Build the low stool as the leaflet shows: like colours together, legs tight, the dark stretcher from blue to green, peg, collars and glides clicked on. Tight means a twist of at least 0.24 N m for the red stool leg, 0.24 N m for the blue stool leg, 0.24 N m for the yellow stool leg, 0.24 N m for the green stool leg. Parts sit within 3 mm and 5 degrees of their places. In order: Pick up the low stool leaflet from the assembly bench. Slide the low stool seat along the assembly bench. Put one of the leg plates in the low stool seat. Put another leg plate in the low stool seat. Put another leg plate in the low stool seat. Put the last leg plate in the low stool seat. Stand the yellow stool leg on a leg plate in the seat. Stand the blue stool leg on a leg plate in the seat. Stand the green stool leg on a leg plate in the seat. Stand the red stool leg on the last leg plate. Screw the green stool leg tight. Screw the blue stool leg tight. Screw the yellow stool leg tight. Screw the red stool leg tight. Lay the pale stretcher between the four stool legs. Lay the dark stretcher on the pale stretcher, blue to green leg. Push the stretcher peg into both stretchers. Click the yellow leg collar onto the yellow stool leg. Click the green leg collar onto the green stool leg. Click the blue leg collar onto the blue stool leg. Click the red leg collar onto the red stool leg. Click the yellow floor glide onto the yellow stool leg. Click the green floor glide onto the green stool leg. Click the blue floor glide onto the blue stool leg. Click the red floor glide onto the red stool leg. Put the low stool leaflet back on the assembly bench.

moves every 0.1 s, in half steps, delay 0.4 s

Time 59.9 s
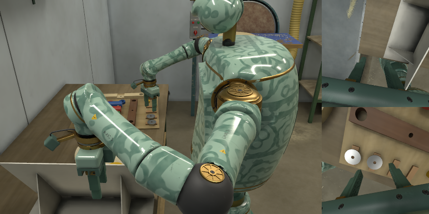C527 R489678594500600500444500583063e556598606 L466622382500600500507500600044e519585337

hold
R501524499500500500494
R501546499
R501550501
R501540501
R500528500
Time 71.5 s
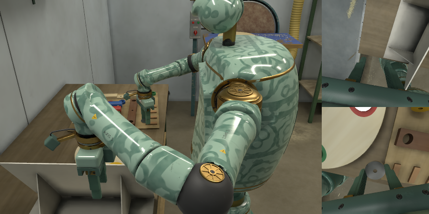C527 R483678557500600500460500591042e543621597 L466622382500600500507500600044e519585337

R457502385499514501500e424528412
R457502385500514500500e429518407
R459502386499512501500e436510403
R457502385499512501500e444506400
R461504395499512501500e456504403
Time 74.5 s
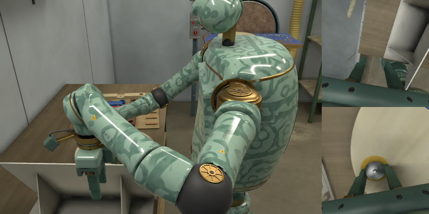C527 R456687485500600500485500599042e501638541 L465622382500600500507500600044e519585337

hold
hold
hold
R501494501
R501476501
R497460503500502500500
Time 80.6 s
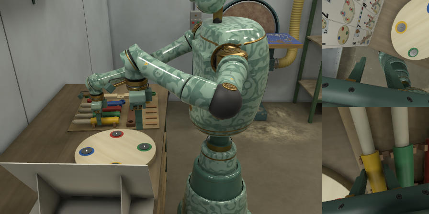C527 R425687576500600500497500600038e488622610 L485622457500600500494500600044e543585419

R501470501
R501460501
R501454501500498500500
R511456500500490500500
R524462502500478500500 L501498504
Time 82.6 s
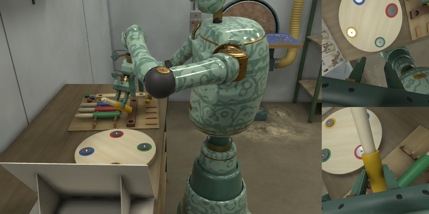C527 R450666574472580447414503550035e516642651 L480619513500600499557500582044e502582448

R551474495448466512500 L489492626501542501500e478512623
R548474498445478509500 L489494620503540500500e489510620
R547474499446488505500 L492494609503538500500e499504610
R538480499458494502500 L495496581503528503500e505496576
R525486497472496503500 L495496552503518503500
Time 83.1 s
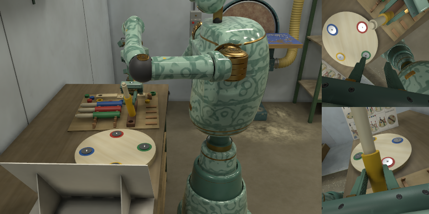C527 R465659572493539408400502509035e531647657 L477617551501600499587500550044e488582480

R513494496486498500500 L496498524
R504498499 L496500507501502501500
hold
hold
hold
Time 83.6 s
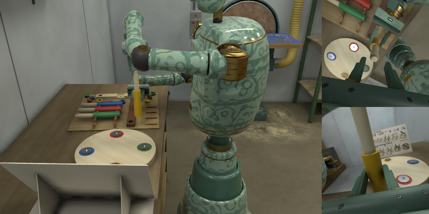C527 R474654572500501400400499500035e542654651 L475616574501600499597500525044e488582506

hold
hold
R500498497
hold
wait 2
L501506499
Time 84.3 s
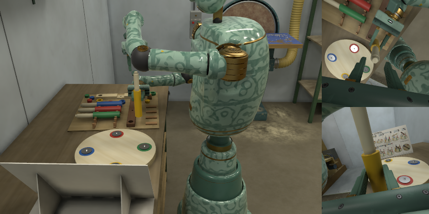C527 R474654572500500400400500500035e543654651 L474616574500600500597500525044e488582507

L500516500
L500530500
L500540500
L500546500
L500548500
L501538499
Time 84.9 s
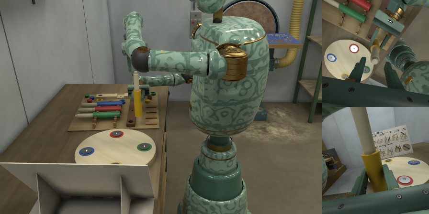C527 R474654572500500400400500500035e543654651 L474618574500600500597500525044e488584507

L501522499e503528500
L501510501e503520500
Le501508501
hold
L501498499500500500460
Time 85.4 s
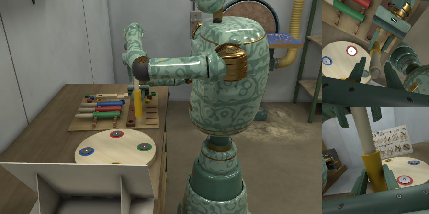C527 R474654572500500400400500500035e543654651 L474630574500600500597500525044e488593506

L501500499500500500460
L501500499500500500461
hold
hold
hold
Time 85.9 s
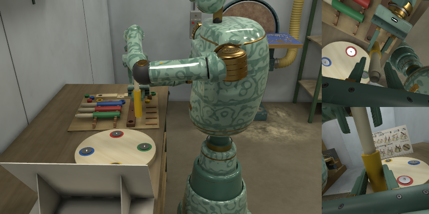C527 R474654572500500400400500500035e543654651 L474631574500600500597500525038e488595506

R500498500500500500540
R500498500500500500540
R503500500500500500526
R503500500 L500498500
R500500511 L499498490500492500500
R501498533 L495500472500476500500
R502498545 L489502443500452500500
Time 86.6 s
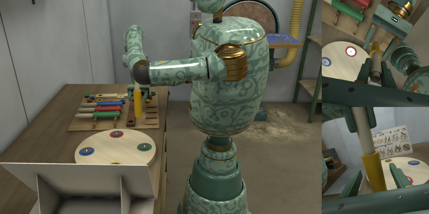C527 R474654572500500400400500500075e543654651 L474631574500600500597500525023e488596506

R501500550 L482502411500426500500
R494502542506500500471 L477504388500408500500e501478390
R483508528520500500500 L476504378500398500500e511478386
R466516525540504498500 L474504374500394500500e521474384
R452524533557512492500 L473506372500392500500e528474391
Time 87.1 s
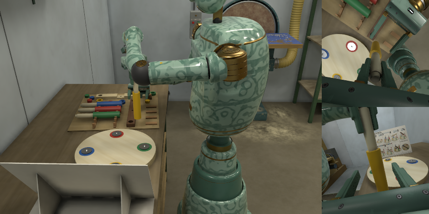C527 R475654578500500400400500500076e544652654 L473632568500600500590500543023e487594499

R440526542564524488500 L474506374499392499500e536476397
R436526546565538486500 L476504372499390499500e542476406
R439524546564548485500 L476504375500394500500e549480410
R443522548561552482500 L476504372499394501500e552484418
R444520549557552478500 L476504378497396500500
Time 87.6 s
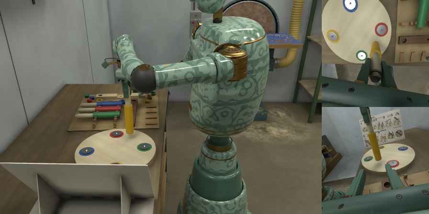C527 R467657588497527404400502504047e538644663 L466633536499600501517500599023e491588468

R446520550555552471500 L476504381497400500500
R449518550551552464500 L480504402499418501500
R453516549547552457500 L487502432499442501500
R454516550543556455500 L493500462499466501500
R454514548536558459500 L497498486500488500500
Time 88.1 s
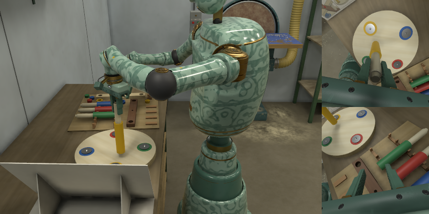C527 R451664601473578443412504547047e526631671 L459635501500600500424500565023e504583445

R447512546524560468500 L500498497500498500500
R439514546514568480500
R444514540507564490500 L501498501
R457510528503546497500
R476506515500528500500
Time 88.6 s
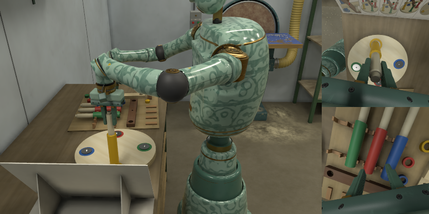C527 R436669615491599492449503586047e503622658 L456636485500600500403500522023e511581438

R493502504
R499502499499502501500
hold
R503500497
hold
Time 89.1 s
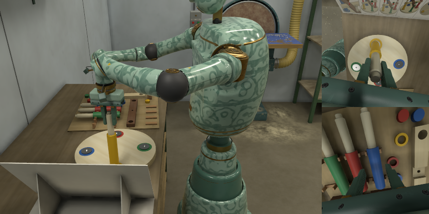C527 R423672624500600501496499600047e492616646 L455636485500600500403500522023e511581438

hold
hold
hold
L501498501
hold
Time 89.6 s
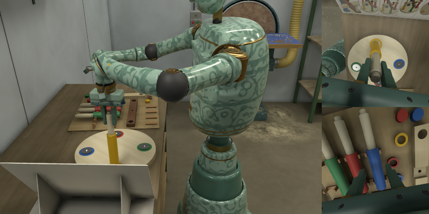C527 R423672624500600500497500600047e493617646 L456636485500600500403500523023e511581438

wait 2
L500500506
L497504508
L499510507
L500510503
L503506500
hold
L501500501
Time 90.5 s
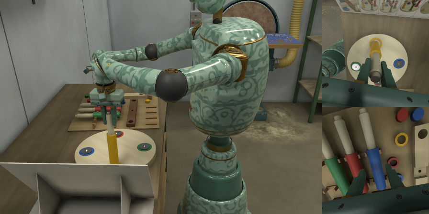C527 R423672624500600500497500600047e493617646 L455636486500600500403500522023e510581439

hold
hold
L501502501
L501504501
L503506500
hold
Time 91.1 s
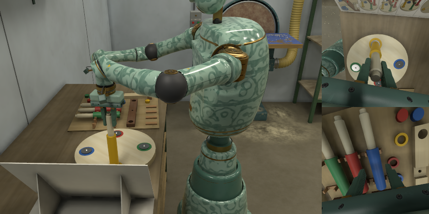C527 R423672624500600500497500600047e493617646 L455638486500600500403500523023e510582439

hold
R501530501 L501506501499544499500
R503558503 L501506501499590499500
R501562501500502500500 L501506501500606497500
R500550500 L501506501500608497500
R500536500 L501506501500610497500
R500522500 L501506501500610497500e499532504
R500512503 L501506504499610499500
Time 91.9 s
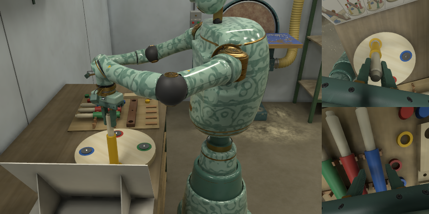C527 R423679624500600500497500600047e493619645 L455638486499600500415499553023e510584439

R500504500500500500460 L501506504499608499500
R500502500500500500460 L501506504499608499500
R500500503500500500465 L500506506499608499500
L500506506499610499500e496534510
L501506507499610499500
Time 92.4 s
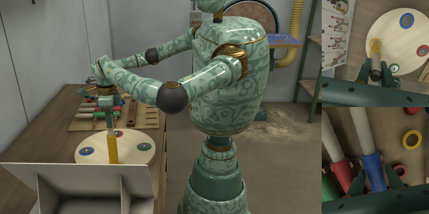C527 R424688624500600500498500600044e493621641 L455638486499600500511500599023e510591439

L501504507499608499500
L501504507500608500500
L503504509500610500500
L503504509500610500500e498534513
L503504509500608500500e497536514
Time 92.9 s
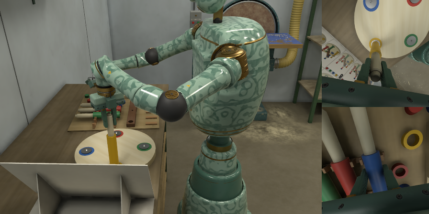C527 R423688624500600500498500600035e493622641 L455638485499600501590501543023e510598440

L503504509501608499500
L503504509501608499500e499516507
L504504507501610499500e500508503
L504504507501610499500e500504503
L504504507501610499500e500500500
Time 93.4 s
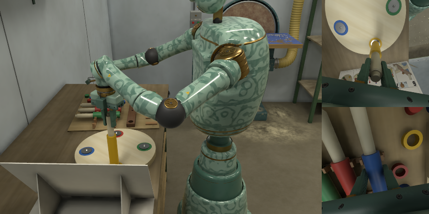C527 R423688624500600500498500600035e493622641 L455638485499600500584501445023e509605443

L504504507501608499500e499500501
L506504506500608497500e500506503
L506504506500608497500e499502501
L504504504500608497500e500498500
L504504504500608497500
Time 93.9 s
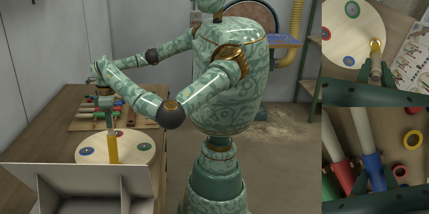C527 R423688624500600500498500600035e493622641 L455638485499600500496500400023e509606443

L504502504500602497500
L504498504500564497500
L503492503501524499500
hold
hold
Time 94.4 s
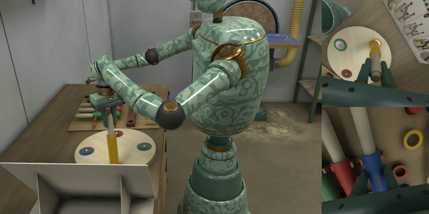C527 R423688624500600500498500600035e493621641 L455638486499600500414500450023e509607444

R500486503 L503492503500500500521
R500472503 L503488503
R503458503 L503470503
R504454499500498500500 L503452500
R511456489500488500500 L500430497e490426487
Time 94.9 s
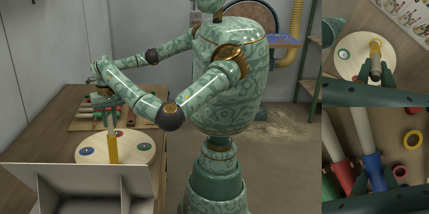C527 R423687624500600500498500600035e493622641 L455638486499600500406499467023e509609445

R523462478500476500500 L500420500501498499500
R541468465500460500500 L504434513501482499500
R553472454499448501500 L510458530500464500500e490442504
R554480447491442508500 L511476551499438501500e487444513
R551484447484444515500 L515486569500416500500
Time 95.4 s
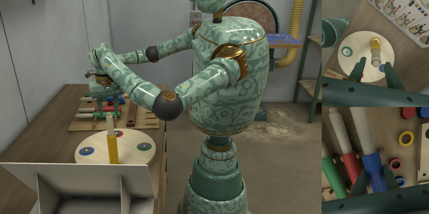C527 R425677623500600500491500600035e494619646 L455626486499600500406499467044e507599443

R546484450477450525500 L519492579500406500500
R541486451470454532500e563538544 L520496581500402500500
R536484451464456535500 L519498582500400503500
R537484449463458536500 L519498585500398503500
R539482451463458534500 L519496582501398501500e478460549
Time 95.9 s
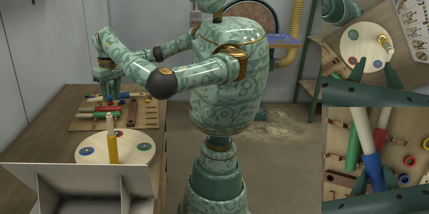C527 R438671610491599491446503584035e501622655 L458617499500600500437500423044e504582446

R543480449460458531500 L519498582501398501500e481460552
R544480448455458525500 L519498582501398501500e482458559
R546480450452458519500 L519496582501400501500e487454564
R549480452450458515500 L520498584501398501500e491450571
R547476454449460514500 L519496582501398501500e496448574
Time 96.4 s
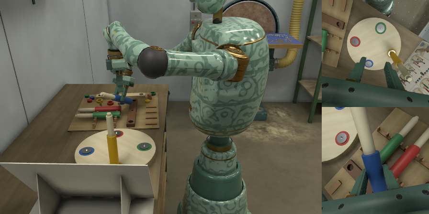C527 R449666597472583452416503554035e519632666 L463617522500600500528500404044e498570457

R549476452446462514500 L519498582501398501500e501450581
R551474452446466514500 L519498582501398501500e506452584
R551474455448478509500 L518496581501400501500e513454585
R549474455446488505500 L519496582503400500500
R539478465456494501500 L519496579501402501500
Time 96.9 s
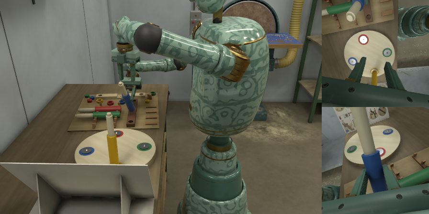C527 R462660583488547413401504515035e531639666 L468616545499600500595500469044e495557476

R526486478472498500500 L518496572501410501500e509494569
R513494490486500500500 L514498557501432501500e498514544
R504498496 L508500534503456500500e496514524
L504500516503478500500e497506511
Le499502501
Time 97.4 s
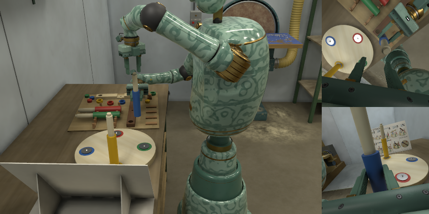C527 R473654573500504400400500500035e540651655 L473616567500600499581501559044e499545500

hold
hold
L500506500
L501516501e489518500
L503530503e482532498
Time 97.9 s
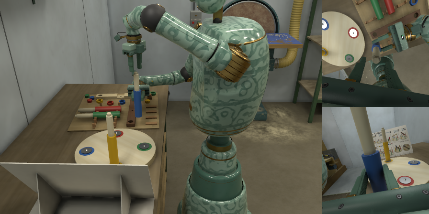C527 R474654572500500400400500500035e542653653 L475616574500600500561500579044e498547508

L503542503e483534500
L501550501
R500498500 L500550500
L501536499
L503522500
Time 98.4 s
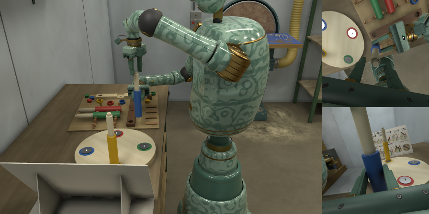C527 R474654572500500400400500500035e542652653 L475620574500600500561500579044e496551507

L501512499
hold
L500498500
L500498500500500500460
L500498500499500501460
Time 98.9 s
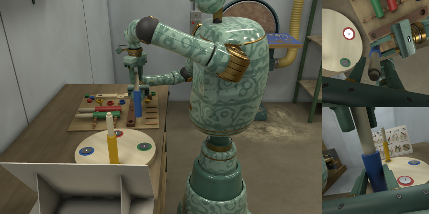C527 R474654572500500400400500500035e542653653 L475631575500600500561500579044e493557508

L501500499499500501460
L503500500500500500490
L501500499500500500490
L500500500500500500490
hold
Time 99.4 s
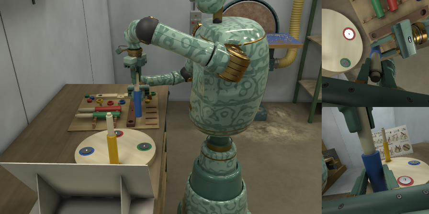C527 R474654572500500400400500500035e542653653 L475631575500600500561500579023e493558508

hold
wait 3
R501498499500500500540
R501498499500500500540
R500500500500500500523
hold
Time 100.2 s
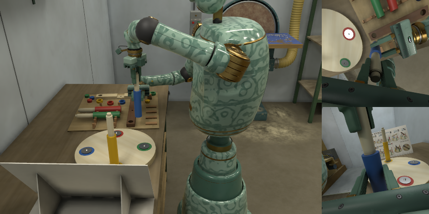C527 R474654572500500400400500500035e542653653 L475632575500600500561500579023e493558508

R501500513 L496498493500492500500
R503500531 L485498481500476500500
R502498545 L468500462500454500500
R501498550 L448500442500428500500
R494504540508500500471 L434500424500410500500
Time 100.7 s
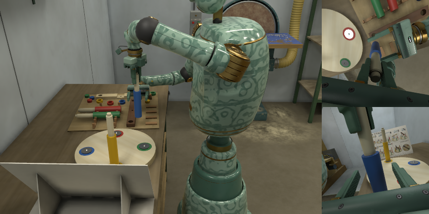C527 R474654572500500400400500500076e542653653 L475632575500600500561500579023e493558508

R483510520521500499500 L429502416500400503500e495502449
R467516504538502496500 L429502416500398503500e486524446
R450524501557510495500 L426502416500398500500e486534449
R442528507564524491500 L426502416500398500500e492530455
R439526512565540486500e456458526 L427504414499396501500e493528465
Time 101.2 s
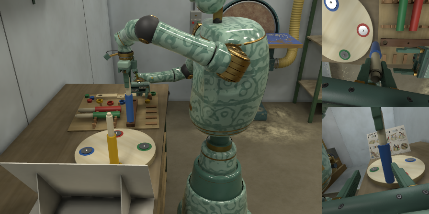C527 R474654582500501400400500500073e543649659 L465632565500600500521500598023e493555501

R440524514564550482500e452462514 L429502416499396501500e492532472
R442520515561552482500e439466498 L427502417499396501500e495528483
R443520516560552478500e424470477 L427502417500398503500e494522497
R446520516555552471500e452484483 L430502423499404504500e493530504
R448516518551554464500e402466440 L443500436497420503500
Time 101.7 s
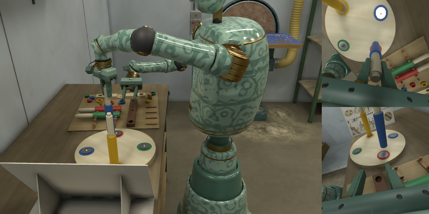C527 R461661584487551415402505518047e531639666 L443633539501600500423501564023e491563488

R453516515549554455500 L461500454499442501500
R453514515543554455500 L476500476499466501500
R453512512537556458500 L492498491
R450510509527562468500
R441512505514570480500
